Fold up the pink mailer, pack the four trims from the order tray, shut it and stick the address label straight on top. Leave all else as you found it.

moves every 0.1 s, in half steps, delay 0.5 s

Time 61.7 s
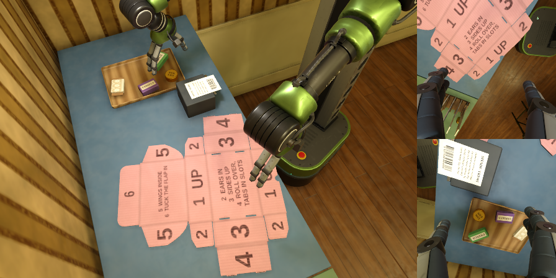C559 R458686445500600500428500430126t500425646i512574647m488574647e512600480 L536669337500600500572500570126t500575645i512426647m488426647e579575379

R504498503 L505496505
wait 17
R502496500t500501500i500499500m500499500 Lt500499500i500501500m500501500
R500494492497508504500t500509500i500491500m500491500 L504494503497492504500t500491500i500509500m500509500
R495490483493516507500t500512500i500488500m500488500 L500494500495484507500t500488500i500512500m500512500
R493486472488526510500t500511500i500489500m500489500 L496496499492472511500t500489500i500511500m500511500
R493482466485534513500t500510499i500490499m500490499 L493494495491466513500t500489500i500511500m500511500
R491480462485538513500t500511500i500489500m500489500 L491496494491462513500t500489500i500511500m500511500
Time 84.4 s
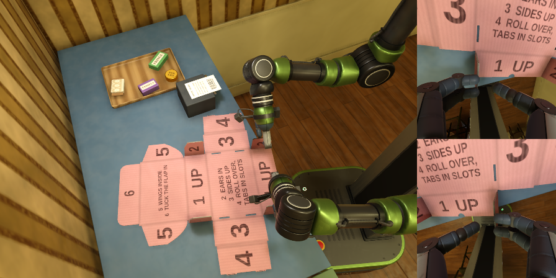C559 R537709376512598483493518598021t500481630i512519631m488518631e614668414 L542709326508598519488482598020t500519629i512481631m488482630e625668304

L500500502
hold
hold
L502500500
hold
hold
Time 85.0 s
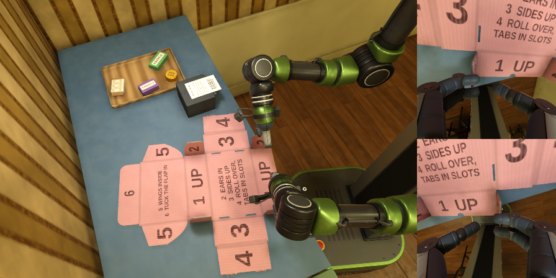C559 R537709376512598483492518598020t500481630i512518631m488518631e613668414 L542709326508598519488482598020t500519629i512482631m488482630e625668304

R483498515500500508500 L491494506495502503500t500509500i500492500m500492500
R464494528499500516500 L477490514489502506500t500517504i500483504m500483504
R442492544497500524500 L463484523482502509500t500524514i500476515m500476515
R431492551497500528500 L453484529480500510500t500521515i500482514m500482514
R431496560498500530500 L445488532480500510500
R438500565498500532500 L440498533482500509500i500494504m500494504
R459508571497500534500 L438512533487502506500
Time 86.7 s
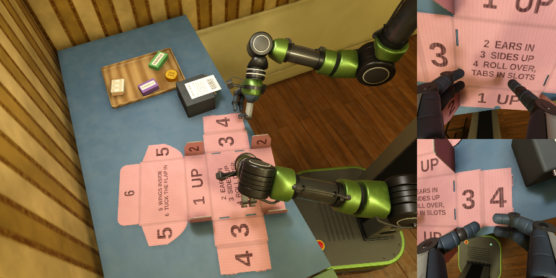C559 R518715408464591478483517597020t500481630i512518631m488518631e618668416 L518718339501600500490500600076t500547645i512453647m488454646e605665309

R502524500 L502518498
L502518498500500500500i500501500
R500508498 L502518498
Li500502501m500501501
hold
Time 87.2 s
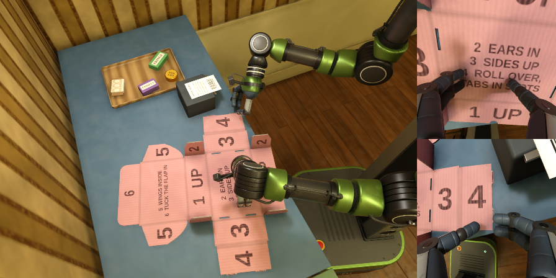C559 R517723415462590478483516597020t500481630i512518631m488518631e617668416 L517725341500600500490500599077t500547645i512453646m488454646e604664309

Lt500501501m500502501
Li500503501
Lm500502501
R496500499
Li500504501m500502501
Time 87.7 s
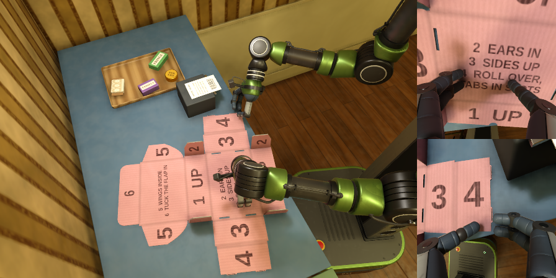C559 R517726415462590478483516597020t500481630i512518631m488518631e617668417 L517725341500600499490501599077t500547645i512453646m488453646e603664309

hold
R498500500
Lm500502501
Li500504501
Lm500503501
R500504500
R500514502
R500516502 Li500505501
R498512500
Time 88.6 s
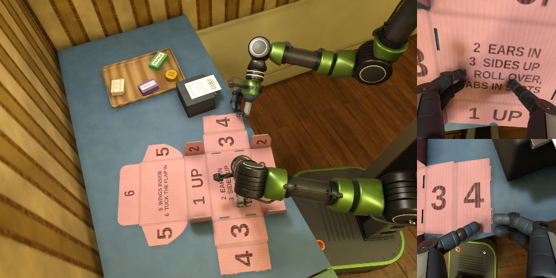C559 R517726415462590478483516597020t500481630i512518631m488518631e616668417 L517725341500600499490501599077t500547646i512453647m488454647e603664309

R499504496
R500502488
R501502484
R502502480 Li500505500
R503498484 Lt500501500
R502494490m500501502
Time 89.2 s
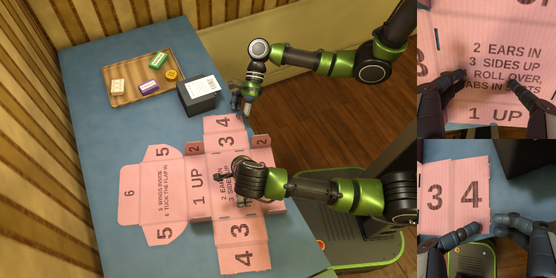C559 R517727415462590479483516597020t500481630i512518631m488518630e616668417 L517725341500600499490501599077t500547646i512453647m488454647e603664309

R501490494m500499501
R499484496
R499478494m500496499 Li500505500
R500474492 Lt500501501m500503501
R500470488498498500500m500495498
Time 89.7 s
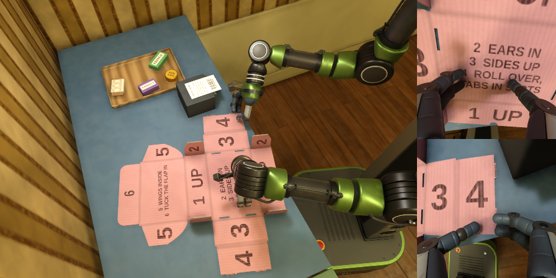C559 R517727412462590479483516597021t500481630i512518631m488520631e617668416 L517725341500600499490501599077t500547645i512454647m488454647e603664309

R502464482496498499500m500494498 Lt500501501
R503462474492496498500m500492497
R505462466486494499500m500490496
R504466460482492498500m500489496
R505470456482492498500m500487495 Lt500502500i500502501
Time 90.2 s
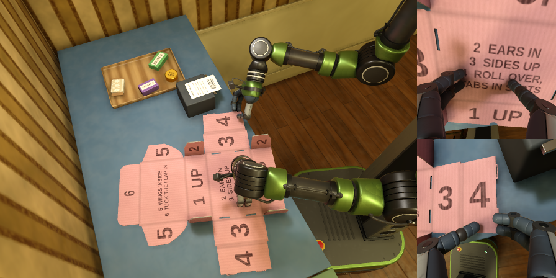C559 R517722412462590478483516597022t500481630i512518631m488522633e618668416 L517725341500600499490501599075t500547646i512455646m488453647e603664309

R506478450482492496500m500486496
R508486449484494497500m500486497 Li500501501m500505501
R508492451488496498500m500492500
R504490458492498500500m500503502 Lt500502500i500499500
R502492478m500506503 Lm500504500
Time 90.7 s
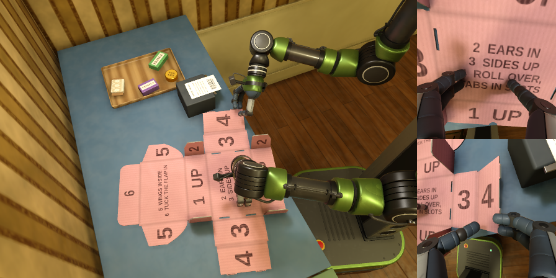C559 R518712405463587468478525594022t500481630i512518631m488522629e617668416 L517725341500600500490500599075t500546646i512456647m488453647e603664309

R498496508500500500500m500507502 Li500497500
R495500536504502499500m500504501
R492506549510504500500 Li500496501
R493514554514506501500
R493518554516508503500 Li500495501
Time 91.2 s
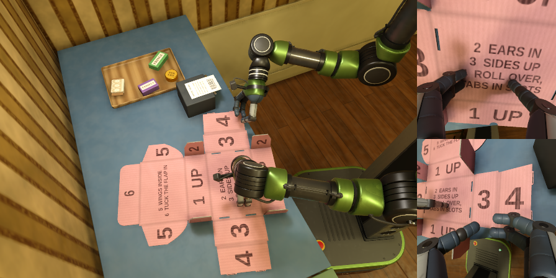C559 R519711396465585461476532592018t500481630i512518631m488514630e618668416 L517725341500600499490501599075t500547645i512457647m488454647e603664309

R487524544515506497500
R479528533511504488500 Li500494501
R469530522508502479500
R466530518507502477500 Li500493501m500505501
R471524513506500481500
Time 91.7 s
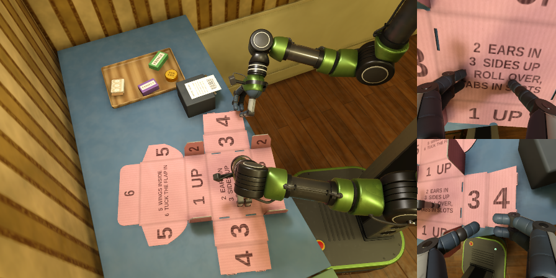C559 R518712406464588468479525594020t500481630i512518631m488518631e617668416 L517725341500600499490501599075t500547645i512457646m488454646e603664309

R484514507502500488500 Li500492501
R493506503501500494500
Li500492501
Lt500503501i500491501
R500500498 Lm500506501
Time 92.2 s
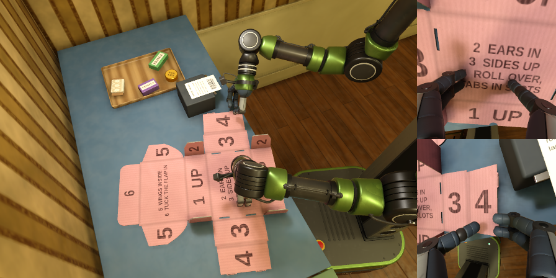C559 R512719412475593475484522596020t500481630i512518631m488518631e606667419 L517725341500600499490501599075t500547645i512456646m488453647e603664309

Li500490500
hold
R500502498 Lm500506500
Lm500506500
Lt500498500i500501500m500504500
Lt500492499i500507500m500506500
Lt500487499i500512500m500510500
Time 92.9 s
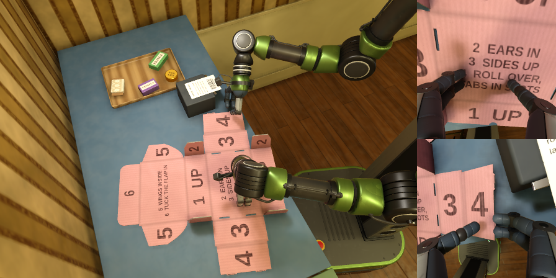C559 R512719412477594475484522596020t500481630i512518631m488518631e604667420 L517725341500600499490501600076t500546646i512454647m488453647e603664309

Lt500487499
R500504500t500503500i500497500m500497500 Lt500492500i500510500m500508500
R499526506t500503498i500498499m500498499 Lt500498500i500507500m500505500
R500546512498500500500t500503500i500498500m500497500 Lt500501501i500505501m500503501
R501544506486496497500t500504498i500497499m500497499 Lt500502501i500503501m500502501
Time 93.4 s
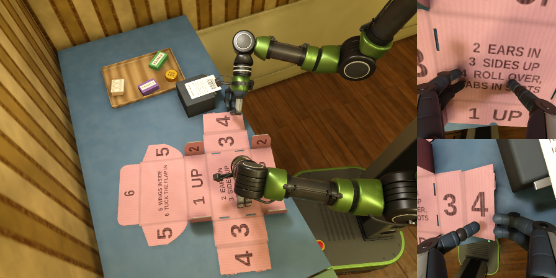C559 R512720412477594475484522596020t500481630i512518631m488518631e604667420 L517725341500600500490500599076t500545645i512449646m488454646e603664309

R502524492474492497500t500507497i500495498m500495498 Lt500503501m500501501
R502508482466490497500t500500501i500500501m500500501 Lt500504500i500502500
R503500474466490497500i500501501 Lm500500501
R504482458474494497500m500503502 Li500501500
R507468442484496499500t500498501 Lt500505501m500499501
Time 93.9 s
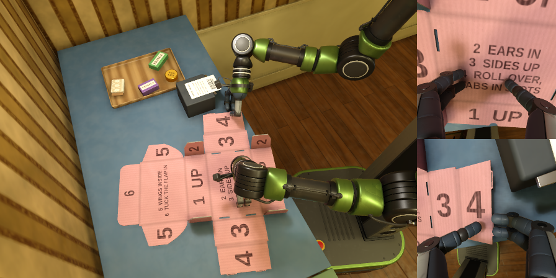C559 R512726414478594473484524596014t500484629i512515630m488515630e603666421 L516725341500600500490500599069t500541645i512454646m488456646e603664309

R509466436486496499500m500502501
R509472443486496499500m500501501
R505472452486496497500m500499500
R503468462488498498500m500499500
R503462464492498498500
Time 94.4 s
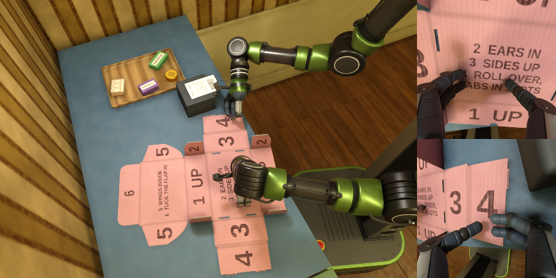C559 R512724406482586452479544587013t500485630i512515631m488515631e599665422 L516725341500600499490501599069t500541645i512454646m488456646e603664309

R505456464
R506452458504500501500
R506450450510504502500
R506454440520506504500
R507462432526508503500
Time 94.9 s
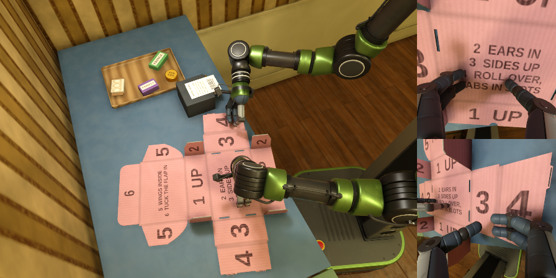C559 R514717395484582444478552583014t500484630i512515631m488515631e601666420 L516725341500600500490500599069t500541645i512454646m488456646e603664309

R506474428530508504500
R508486428530508504500
R507494432524506503500
R507500444516504501500
R501498484504502501500
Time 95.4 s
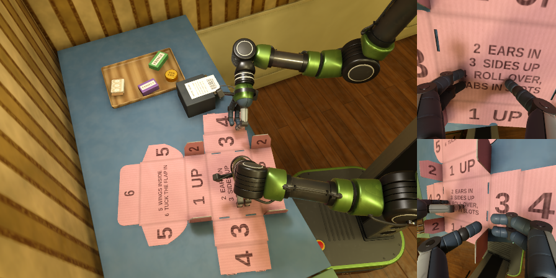C559 R515707384482587453479543588014t500484630i512515631m488515631e607667416 L516725341500600500490500599069t500541645i512454646m488456646e603664309

R497492528496500501500
R494492562
R491494574
R492486570502500500500
R493470558508502500500
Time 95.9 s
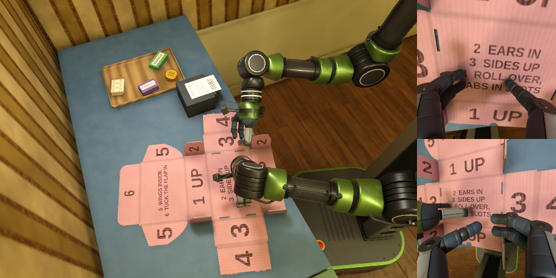C559 R516705372479593469483528595014t500484630i512515631m488515631e610668414 L516725341500600500490500599069t500541645i512454646m488456646e603664309

R497440538510502500500
R493420517510502500500
R467440493505500505500
R434476473496498507500
R408506459492498511500
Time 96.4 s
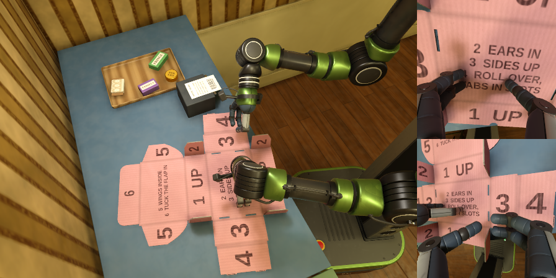C559 R514702386478592468483528594014t500484630i512515631m488515631e609667416 L516725341500600500490500599069t500541645i512454646m488456646e603664309

R395516453487496512500
R391518452487496514500
R391518452487496514500
R391518452487496514500
R391520452487496514500
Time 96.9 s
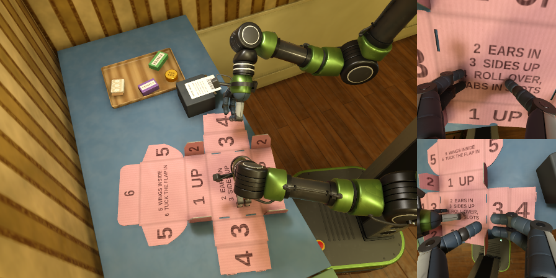C559 R505693384475592470482526595014t500484630i512515631m488515631e599666415 L516725341500600500490500599069t500541645i512454646m488456646e603664309

R395518453487496514500
R404516459489498514500
R436512473
R470506486497500505500
hold
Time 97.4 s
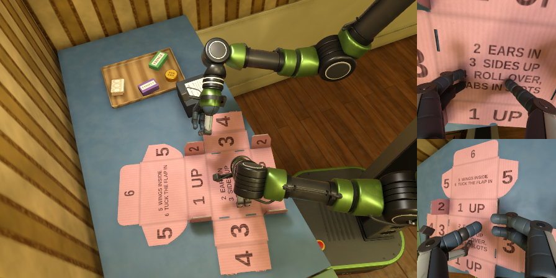C559 R480697373468586460475533591014t500484630i512515631m488515631e580659414 L516725341500600500490500599069t500541645i512454646m488456646e603664309

hold
hold
hold
hold
hold
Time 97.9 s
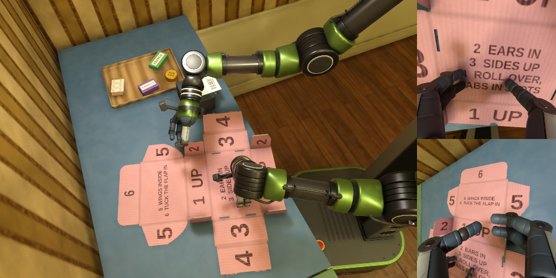C559 R468699368463582456472536589014t500484630i512515631m488515631e569652412 L516725341500600500490500599069t500541645i512454646m488456646e603664309

R500500502
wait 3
R530502514507502497500t500497500i500503500m500503500
R561506531513506494500
R591512545520508492500t500497500
R602512553520510492500
R604516559520508492500
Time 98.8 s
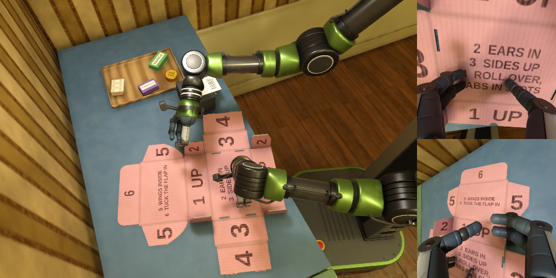C559 R467699368463581456472536589014t500484630i512515631m488515631e569652412 L516725341500600500490500599069t500541645i512454646m488456646e603664309

R603518565517508495500
R598522570513506498500
R596526572508504500500
R593526576506502501500
R591528577505502503500
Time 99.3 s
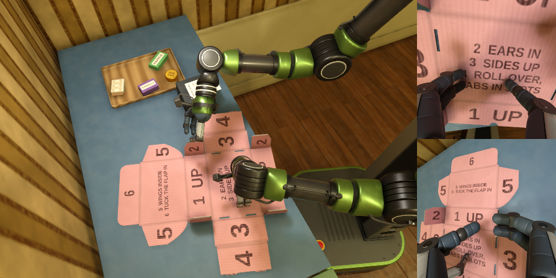C559 R483701376465587467478527594020t500481630i512518631m488518631e587662414 L516725341500600500490500599069t500541645i512454646m488456646e603664309

R584532580505502503500
R573538582505502503500
R551546583
R525552580504502501500
R507556567
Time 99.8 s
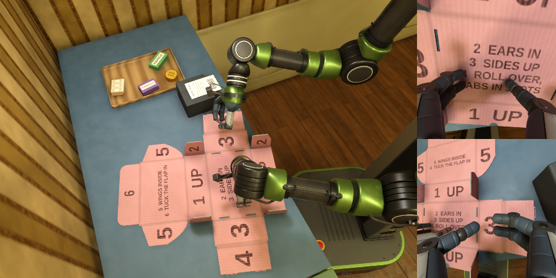C559 R505706392464590475482519596020t500481630i512518631m488518631e609667416 L516725341500600500490500599069t500541645i512454646m488456646e603664309

R498558551
R498554530
R497548514
R499532504
hold
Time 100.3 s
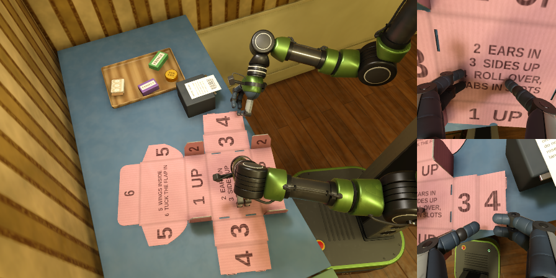C559 R517715410461590478483516597020t500481630i512518631m488518631e618668416 L516725341500600500490500599069t500541645i512454646m488456646e603664309

hold
hold
R502498492
R501496484
R502496478
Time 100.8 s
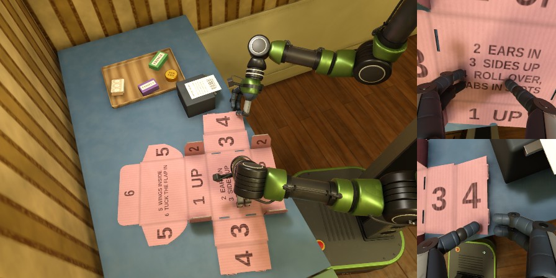C559 R517725416462590479483516597020t500481630i512518631m488518631e616668417 L516725341500600500490500599069t500541645i512454646m488456646e603664309

R502494478
R502492482
R500490488m500500499
R502486490m500498499
R502480490m500496498
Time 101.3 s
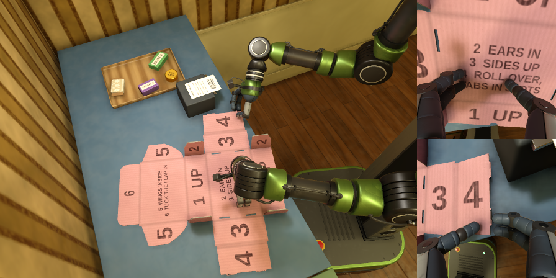C559 R517725413462590479483516597020t500481630i512518631m488518631e617668416 L516725341500600500490500599069t500541645i512454646m488456646e603664309

R503474486496498499500
R502468480492496498500m500495498
R503466472488494498500m500494498
R505466466484494497500
R506468460482492498500m500493499
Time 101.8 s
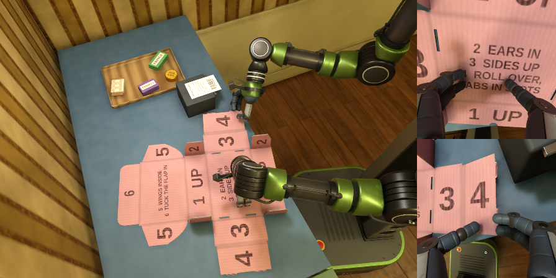C559 R517722411462590479483515597022t500481630i512518631m488521631e618668416 L516725341500600500490500599069t500541645i512454646m488456646e603664309

R507474456482492498500m500492499
R507480454484494499500
R508486451486494497500i500502501m500492499
R508492451490496498500i500503502
R506498450492496498500i500504503
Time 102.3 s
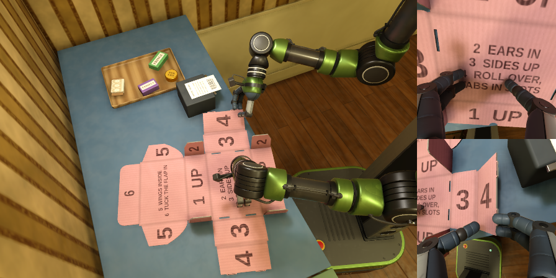C559 R518714406463588470480524595021t500481630i512517630m488521630e617668416 L516725341500600500490500599069t500541645i512454646m488456646e603664309

R505504452
R504506458
R503500484i500500499m500499500
R499494514i500499499m500500501
R497492538502502500500m500501501
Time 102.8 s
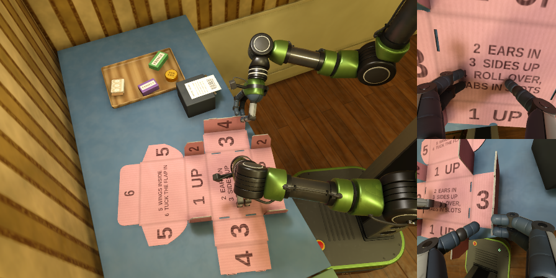C559 R519711396466586461476532592018t500481630i512517630m488515630e618668416 L516725341500600500490500599069t500541645i512454646m488456646e603664309

R494496550504502501500
R494502552508504502500m500502500
R494508552510504500500m500502500
R494510550512506500500m500502500
R491512545512506500500
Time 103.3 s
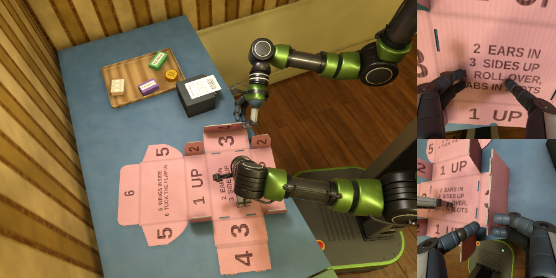C559 R519711394466585460476533591019t500481630i512518631m488515630e618668416 L516725341500600500490500599069t500541645i512454646m488456646e603664309

R483514535512504492500m500501500
R475520526511504484500
R468522518511502478500
R469522514509502477500
R478514510507502483500
